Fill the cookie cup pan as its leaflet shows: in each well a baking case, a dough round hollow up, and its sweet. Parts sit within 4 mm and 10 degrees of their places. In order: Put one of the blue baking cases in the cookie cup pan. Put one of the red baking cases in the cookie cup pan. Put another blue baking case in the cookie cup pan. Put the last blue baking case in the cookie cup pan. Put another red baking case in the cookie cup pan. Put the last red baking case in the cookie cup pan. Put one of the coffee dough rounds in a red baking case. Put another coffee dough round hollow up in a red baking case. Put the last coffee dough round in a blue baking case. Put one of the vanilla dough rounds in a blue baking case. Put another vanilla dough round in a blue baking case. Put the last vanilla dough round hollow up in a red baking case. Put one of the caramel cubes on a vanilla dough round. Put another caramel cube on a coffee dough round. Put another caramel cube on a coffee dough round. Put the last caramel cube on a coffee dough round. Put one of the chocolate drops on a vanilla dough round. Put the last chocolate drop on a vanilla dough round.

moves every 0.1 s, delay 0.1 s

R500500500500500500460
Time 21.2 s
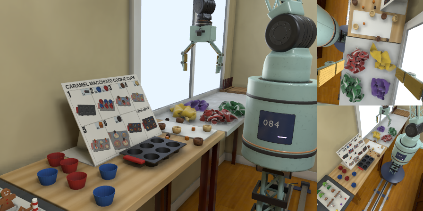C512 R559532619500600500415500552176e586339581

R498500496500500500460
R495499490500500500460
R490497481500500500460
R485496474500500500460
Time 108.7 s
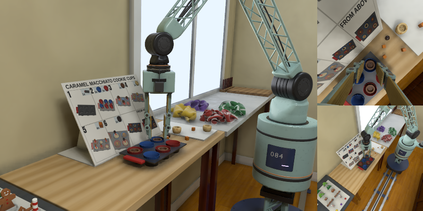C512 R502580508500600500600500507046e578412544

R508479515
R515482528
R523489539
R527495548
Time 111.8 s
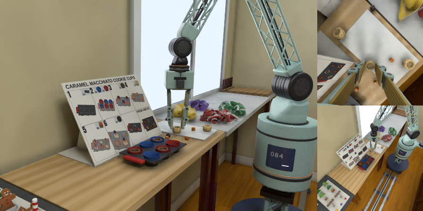C512 R524585549500600500600500507039e588402565

R500490500
R500480499
R499471498
R496467489
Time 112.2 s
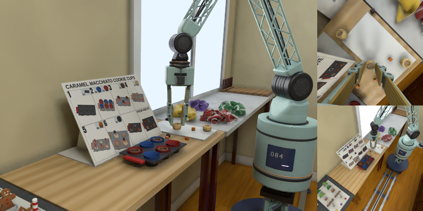C512 R524577548500600500600500507039e594398566

R490470474
R485478458
R481489445
R478497438
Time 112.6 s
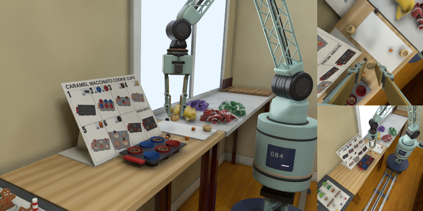C512 R519566533500600501600500507039e597398560

R477500436
R478501437
R478501437
R478501437
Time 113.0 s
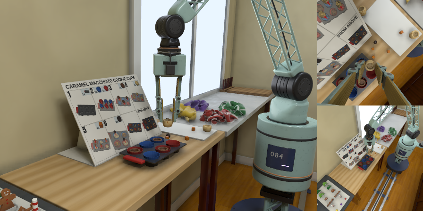C512 R510566506501600502600499507039e589405545

R478501437
R479503441
R481504446
R484505454
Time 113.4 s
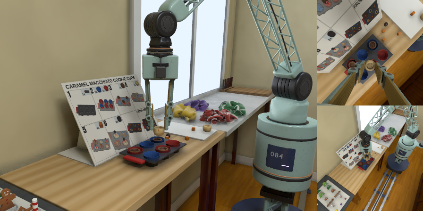C512 R501567481501600502600499507039e582414531

R487508462
R491510473
R494512484
R497510493
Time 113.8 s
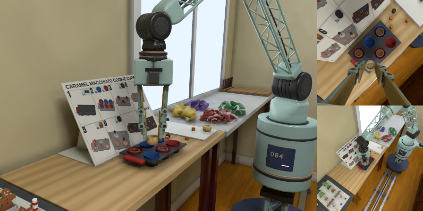C512 R497570469501600501600499507039e578421524

hold
hold
hold
hold
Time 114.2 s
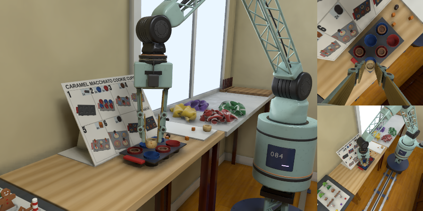C512 R497571468500600500600500507039e578421524

R500509499
R500517499
R500522499
R501519500
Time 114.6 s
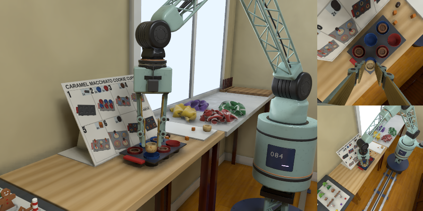C512 R497577468501600500600499507039e575423522

R500515500
R500510500
R500505500
R500503500500500500515
